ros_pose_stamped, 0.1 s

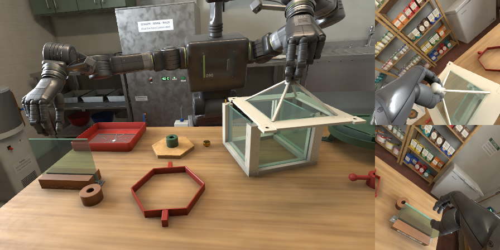R 602 -542 181, 14 -2 -99, 97 -18 14, 22, tips 15 28 125, 24 66 125, 6 65 125, -10 40 66, -21 39 60. L 649 77 285, 6 -2 -100, -95 29 -7, 8, tips 14 -33 124, 23 -58 125, 5 -55 122, -11 -43 56, -22 -42 51. Base. Camera 1163 -196 399, -92 3 -39, 6 100 -7
right_pose: {position: {x: 0.6024, y: -0.5423, z: 0.1812}, orientation: {x: 0.766, y: 0.639, z: 0.047, w: 0.055}}
right_gripper: {position: 0.0223}
right_thumb: {thumb_x: 0.0149, thumb_y: 0.0282, thumb_z: 0.1246}
right_index: {index_x: 0.0238, index_y: 0.0656, index_z: 0.1255}
right_middle: {middle_x: 0.0061, middle_y: 0.0652, middle_z: 0.1254}
right_ring: {ring_x: -0.0099, ring_y: 0.0403, ring_z: 0.0662}
right_little: {little_x: -0.0213, little_y: 0.0393, little_z: 0.0597}
left_pose: {position: {x: 0.6488, y: 0.0765, z: 0.2846}, orientation: {x: -0.594, y: 0.804, z: -0.028, w: 0.020}}
left_gripper: {position: 0.0084}
left_thumb: {thumb_x: 0.0140, thumb_y: -0.0334, thumb_z: 0.1236}
left_index: {index_x: 0.0232, index_y: -0.0582, index_z: 0.1247}
left_middle: {middle_x: 0.0053, middle_y: -0.0553, middle_z: 0.1225}
left_ring: {ring_x: -0.0106, ring_y: -0.0427, ring_z: 0.0561}
left_little: {little_x: -0.0221, little_y: -0.0419, little_z: 0.0509}
base: {forward: 0.0000, left: 0.0000, turn_left: 0.000}

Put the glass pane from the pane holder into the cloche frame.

right_pose: {position: {x: 0.6018, y: -0.5426, z: 0.1796}, orientation: {x: 0.766, y: 0.639, z: 0.047, w: 0.056}}
right_gripper: {position: 0.0222}
right_thumb: {thumb_x: 0.0150, thumb_y: 0.0287, thumb_z: 0.1248}
right_index: {index_x: 0.0239, index_y: 0.0658, index_z: 0.1255}
right_middle: {middle_x: 0.0061, middle_y: 0.0658, middle_z: 0.1260}
right_ring: {ring_x: -0.0099, ring_y: 0.0404, ring_z: 0.0657}
right_little: {little_x: -0.0211, little_y: 0.0393, little_z: 0.0597}
left_pose: {position: {x: 0.6484, y: 0.0764, z: 0.2880}, orientation: {x: -0.594, y: 0.804, z: -0.028, w: 0.019}}
left_gripper: {position: 0.0000}
left_thumb: {thumb_x: 0.0153, thumb_y: -0.0496, thumb_z: 0.1183}
left_index: {index_x: 0.0213, index_y: -0.0467, index_z: 0.1202}
left_middle: {middle_x: 0.0060, middle_y: -0.0494, middle_z: 0.1188}
left_ring: {ring_x: -0.0108, ring_y: -0.0429, ring_z: 0.0558}
left_little: {little_x: -0.0215, little_y: -0.0415, little_z: 0.0512}
base: {forward: -0.0001, left: 0.0000, turn_left: 0.000}
